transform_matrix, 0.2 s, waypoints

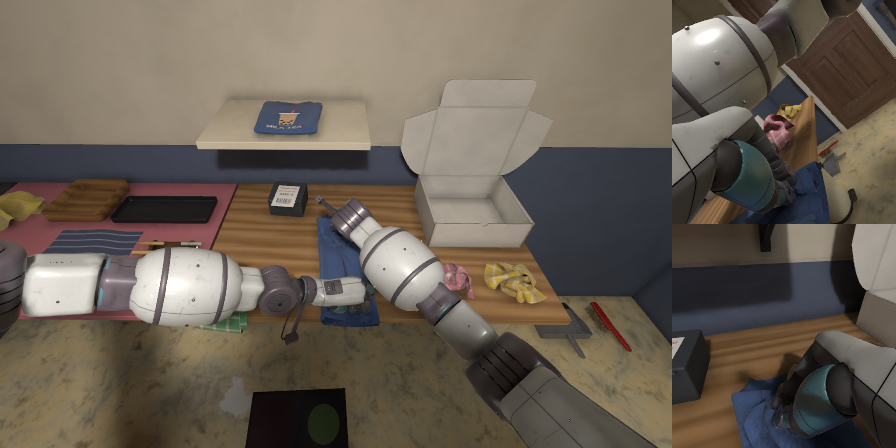R 887 -1 822, 30 41 -86, 82 -57 1, 0, tips 21 48 155, 29 66 155, 6 61 155. L 592 -68 814, 26 -42 -87, -12 88 -46, 0, tips 21 -48 155, 30 -64 155, 6 -62 154. Base. Head 0 43. Camera 165 0 1504, 73 0 -68, 0 -100 0
right matrix: 0.491 0.820 0.295 0.887 0.709 -0.573 0.412 -0.001 0.507 0.007 -0.862 0.822; gripper: 0.000; thumb: 0.021 0.048 0.155; index: 0.029 0.066 0.155; middle: 0.006 0.061 0.155
left matrix: -0.959 -0.121 0.258 0.592 -0.223 0.881 -0.417 -0.068 -0.177 -0.457 -0.871 0.814; gripper: 0.000; thumb: 0.021 -0.048 0.155; index: 0.030 -0.064 0.155; middle: 0.006 -0.062 0.154
base: 0.000 0.000 0.000
head: -0.001 0.752

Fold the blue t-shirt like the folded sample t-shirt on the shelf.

right matrix: 0.491 0.819 0.297 0.887 0.708 -0.574 0.412 0.001 0.508 0.008 -0.862 0.820; thumb: 0.023 0.067 0.148; index: 0.029 0.054 0.151; middle: 0.007 0.055 0.152
left matrix: -0.959 -0.122 0.256 0.593 -0.224 0.881 -0.417 -0.067 -0.175 -0.457 -0.872 0.813; thumb: 0.022 -0.060 0.151; index: 0.029 -0.057 0.153; middle: 0.006 -0.061 0.153
head: -0.003 0.752
